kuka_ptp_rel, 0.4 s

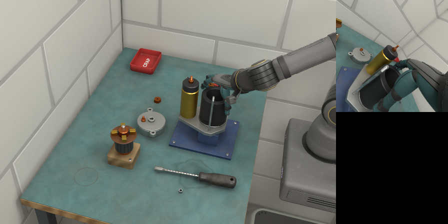R joints 13 -15 36 134 -48 46 96, 408 42 148, 15 -10 -98, 75 -64 18, 81, tips 13 -16 100, 18 95 101, 3 95 102. Torso joints 464. Base. Camera 320 977 901, 18 -73 -66, -96 -27 4

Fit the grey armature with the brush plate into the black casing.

PTP_REL {A1 -1.80, A2 -3.02, A3 -3.16, A4 -3.89, A5 5.48, A6 3.45, A7 -8.17}
GRIP(80.4)
